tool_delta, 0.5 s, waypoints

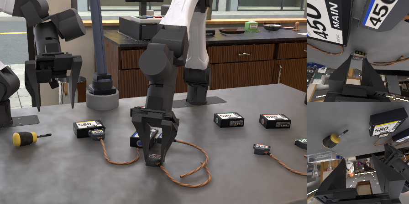R -222 297 841, 28 67 -68, 92 0 38, 75. L 15 372 730, -12 84 -53, 97 0 -23, 31. Camera 385, 1 32 95, 100 -3 0

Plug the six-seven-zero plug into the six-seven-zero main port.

L500500495503501505489
